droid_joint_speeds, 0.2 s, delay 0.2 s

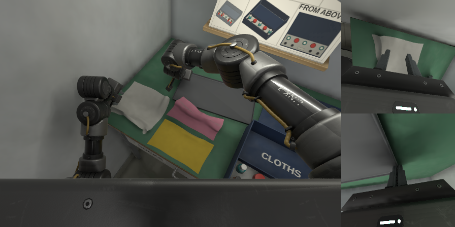R joints 79 -10 -120 45 -56 -26 -9, 709 -63 23, 57 -22 -79, 36 93 0, 3. L joints 11 -1 -3 116 0 -101 64, 533 234 68, 45 -3 -89, 78 -48 41, 43. Torso joints 768. Base. Head 0 60. Camera 117 0 647, 50 0 -87, 0 -100 0

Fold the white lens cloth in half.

[-0.12, -0.20, -0.02, -0.74, 0.02, 0.26, -0.27, 1.00, 0.00, 0.00, 0.01, 0.00, 0.00, 0.00, -0.01, 0.61, 0.000, 0.000, 0.000, 0.00, 0.00, 0.00]
